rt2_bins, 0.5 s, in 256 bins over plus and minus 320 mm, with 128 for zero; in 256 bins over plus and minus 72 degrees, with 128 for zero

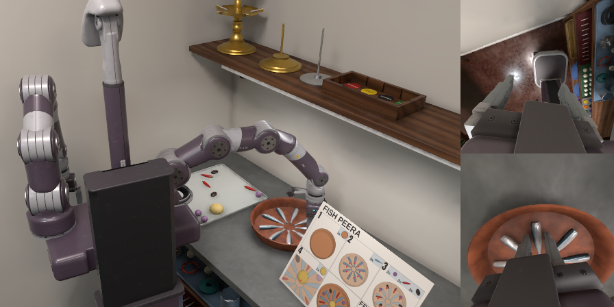R -47 -691 27, 0 0 -100, -82 57 0, 29. L 292 128 137, -1 0 -100, -26 -97 0, 94. Base. Camera -1173 246 1118, 78 -40 -48, -45 -89 3

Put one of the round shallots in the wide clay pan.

0 147 156 150 128 128 113 146 128 128 128 128 128 128 0 128 128 128
